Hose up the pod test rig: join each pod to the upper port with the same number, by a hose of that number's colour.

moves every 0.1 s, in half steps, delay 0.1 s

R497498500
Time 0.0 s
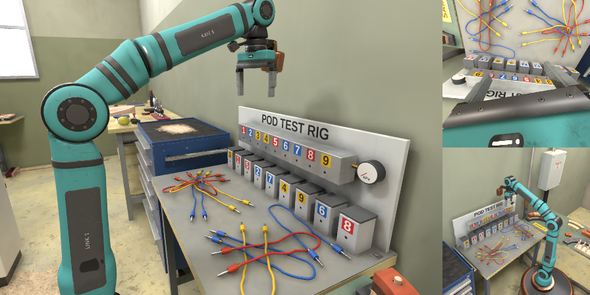C516 R530519449500600500429500570110

E498510
E493534
E488563
E484581
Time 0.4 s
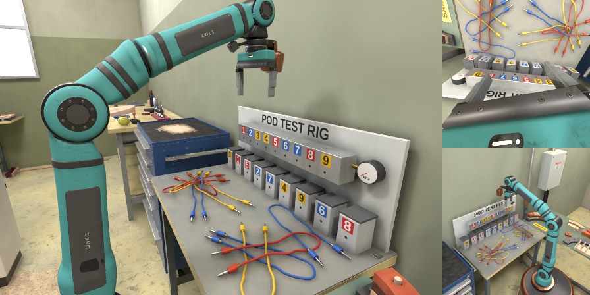C516 R530519449500600500429500570110

E485578
E489554
hold
hold
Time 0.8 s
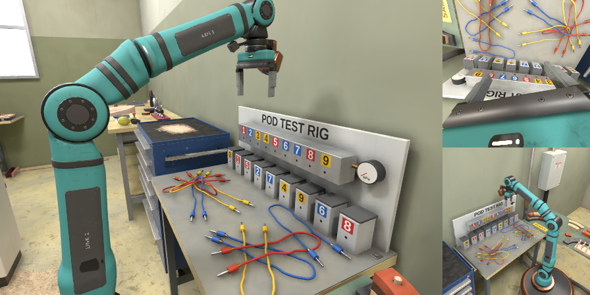C516 R530519449500600500429500570110

hold
hold
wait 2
R499526496506500494460
R500556494511502489460
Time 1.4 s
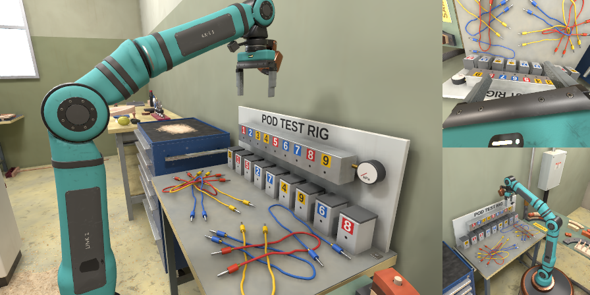C516 R530519449500600500429500570110

R501590490519502482460
R500608489524504476460
R503622489527504470460
R501628490530504467478
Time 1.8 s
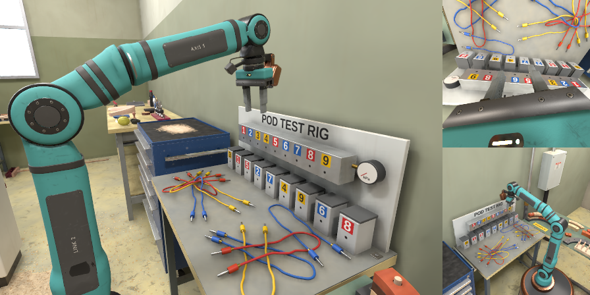C516 R531534448510599510430500571039

R504628490531504466500
R504626490533504466500
R504624490533504465500
R503624489533504465500
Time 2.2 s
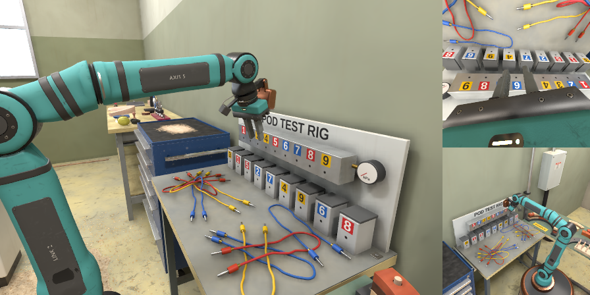C516 R532556447528592527431500573027

R502626489531504464500
R504626487530504465500
R502620486526504469500
R502606486523504475500
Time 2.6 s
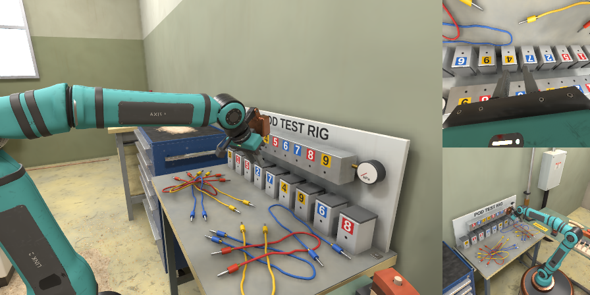C516 R533577445546579541433500574027

R501572490
R498538493508502491500
hold
R498502499
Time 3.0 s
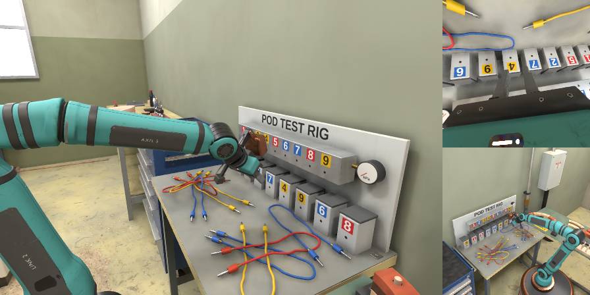C516 R533589444553571547434500575027

hold
hold
hold
R498496499
R497494500
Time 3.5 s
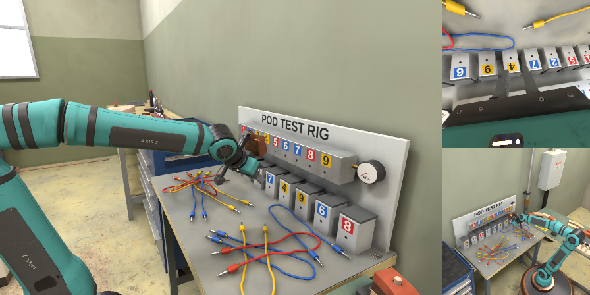C516 R533589444553571547434500575027

hold
hold
hold
R518516516500496500493
R540534533499490502500
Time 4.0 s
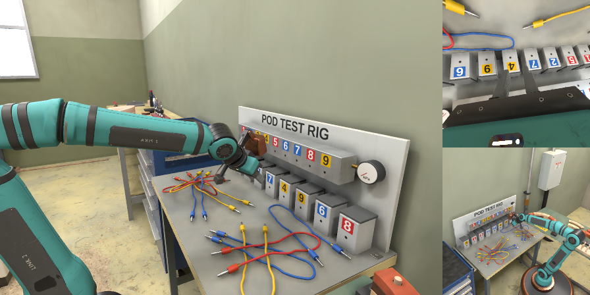C516 R533588444553571547434500575027

R560560550499484501500
R565576554499480501500
R553590548500478500500
R541594536500478500500
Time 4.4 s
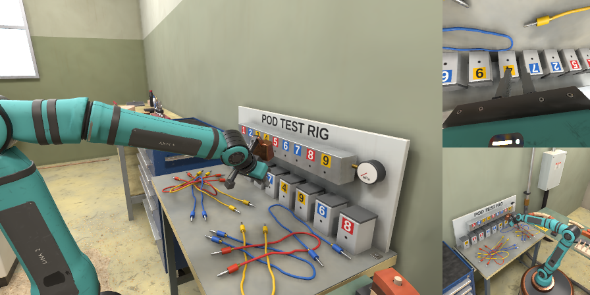C516 R541597451549571550429500570020

R523588522500484500500
R513578512
R505562506
R501550502
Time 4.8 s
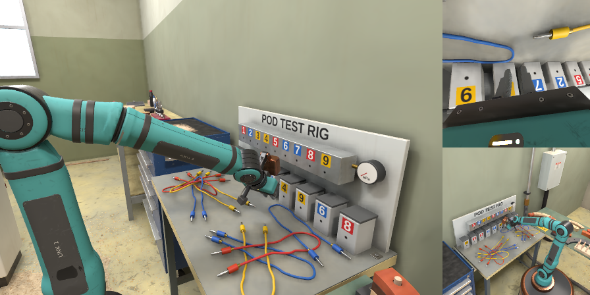C516 R547612456544572554422500562020

R499536498
R499526498
R497516500498500501500
hold
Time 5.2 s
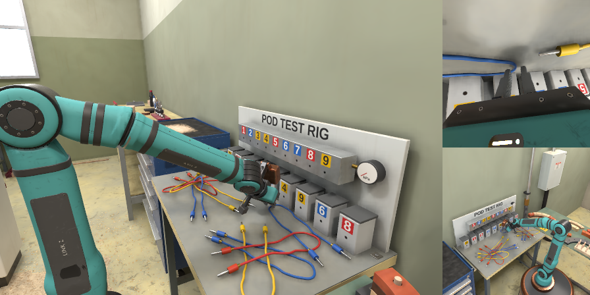C516 R547619456544572555422500562020

hold
R499498498500500500480
hold
hold
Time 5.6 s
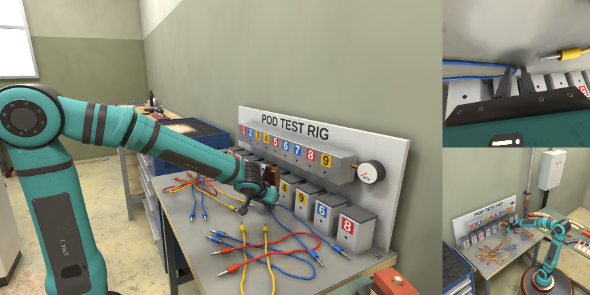C516 R547621456543572554422500562014

hold
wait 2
R492482512500498500500
R481468528498494501500
R467464555498490501500
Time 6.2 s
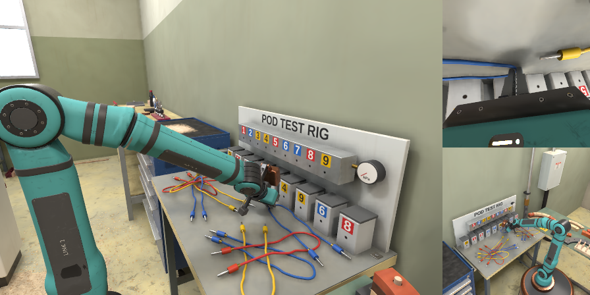C516 R547620456543572554422500562004

R453472580498488501500
R441480597497486502500
R431482605497484502500
R420476598497482502500
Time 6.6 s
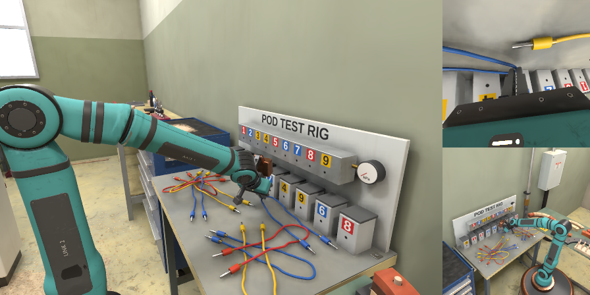C516 R541616468539573555418500557004

R411464586497482502500
R403448557498482504500
R399434530498484504500
R404430501498484504500
